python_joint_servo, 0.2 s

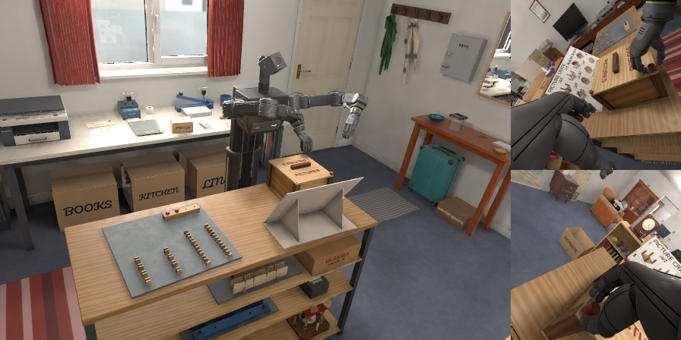R joints 111 -5 -104 119 64 -80 115, 350 134 187, 3 1 -100, 97 26 3, 27, tips 13 20 105, 18 59 106, 4 59 105, -10 59 102, -23 60 92. L joints 107 84 -89 107 118 -76 -34, 434 339 298, 0 0 -100, -52 85 0, 81, tips 13 10 103, 18 -89 104, 3 -90 105, -11 -90 102, -24 -88 86. Torso joints 774. Base. Camera 1796 -1124 1079, -73 48 -48, 50 86 9
right.servo_j([1.936, -0.080, -1.815, 2.076, 1.112, -1.397, 2.007])
right.gripper.move(0.027)
right.move_thumb(0.013, 0.020, 0.105)
right.move_index(0.018, 0.059, 0.106)
right.move_middle(0.004, 0.059, 0.105)
right.move_ring(-0.010, 0.059, 0.102)
right.move_little(-0.023, 0.060, 0.092)
left.servo_j([1.874, 1.473, -1.551, 1.875, 2.057, -1.324, -0.596])
left.gripper.move(0.081)
left.move_thumb(0.013, 0.010, 0.103)
left.move_index(0.018, -0.089, 0.104)
left.move_middle(0.003, -0.090, 0.105)
left.move_ring(-0.011, -0.090, 0.102)
left.move_little(-0.024, -0.088, 0.086)
torso.move(0.774)
base.move(0.000, 0.000, 0.000)

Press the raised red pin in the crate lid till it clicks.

right.servo_j([1.942, -0.053, -1.790, 2.055, 1.160, -1.384, 1.949])
right.gripper.move(0.026)
right.move_ring(-0.010, 0.058, 0.102)
